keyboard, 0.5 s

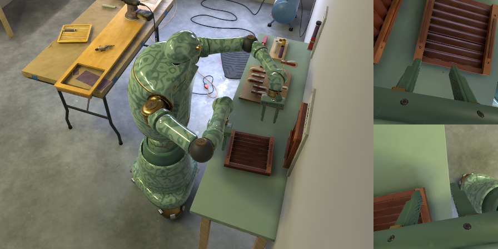R 143 1220 899, -8 93 -36, -97 1 24, 50. L 412 1227 1070, -13 86 -50, -97 0 25, 50. Camera 1361, 0 76 65, 100 0 0

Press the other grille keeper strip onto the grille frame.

L> d10 r28 w92
